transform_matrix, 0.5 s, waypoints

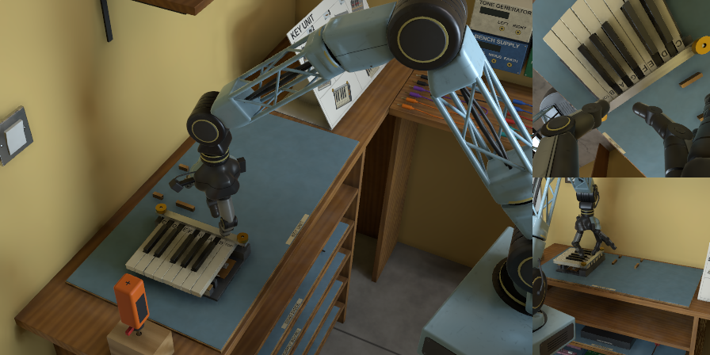R 678 248 111, 0 -1 -100, 90 -44 0, 36, tips 0 -31 176, 30 124 157, 0 29 178, -30 124 157. Camera -124 1021 1223, 49 -57 -67, -76 -65 0
matrix: 0.437 0.899 -0.005 0.678 0.899 -0.437 -0.010 0.248 -0.011 0.000 -1.000 0.111; gripper: 0.036; thumb: 0.000 -0.031 0.176; index: 0.030 0.124 0.157; middle: 0.000 0.029 0.178; ring: -0.030 0.124 0.157

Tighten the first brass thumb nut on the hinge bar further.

matrix: -0.491 0.871 -0.008 0.717 0.871 0.491 -0.008 0.257 -0.003 -0.011 -1.000 0.111; gripper: 0.037; middle: 0.000 0.028 0.178
